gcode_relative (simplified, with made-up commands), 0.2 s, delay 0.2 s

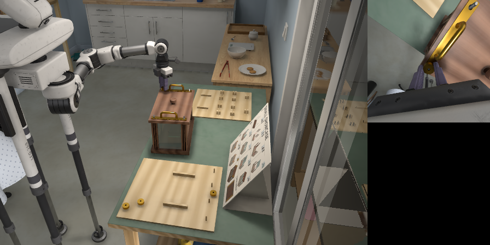R 539 452 218, 0 0 -100, 78 -63 0, 25. Base. Camera 966 -986 965, -18 82 -55, 98 21 -1

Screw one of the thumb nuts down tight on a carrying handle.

G91 G1 X0.0 Y0.0 Z0.0 A0.0 B0.0 C0.0 S40.1
